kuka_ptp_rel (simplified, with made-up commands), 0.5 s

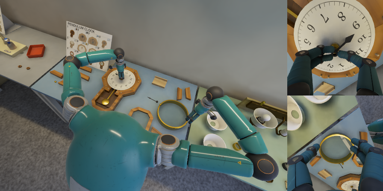R joints 84 112 -42 128 115 -92 -103, 352 -348 198, 0 1 -100, -85 53 0, 80, tips 0 -49 145, 12 48 146, -12 48 146. L joints 95 68 -66 95 -90 90 82, 543 249 70, 1 1 -100, 83 56 1, 8, tips 0 14 129, 12 -9 130, -12 -12 130. Torso joints 405. Base. Camera -109 -154 907, 55 16 -82, 38 -92 7

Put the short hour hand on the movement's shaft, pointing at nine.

R: GRIP(80.2)
L: PTP_REL {A1 -1.40, A2 -0.51, A3 -0.50, A4 -0.07, A5 -1.15, A6 -1.50, A7 0.05}
L: GRIP(5.3)
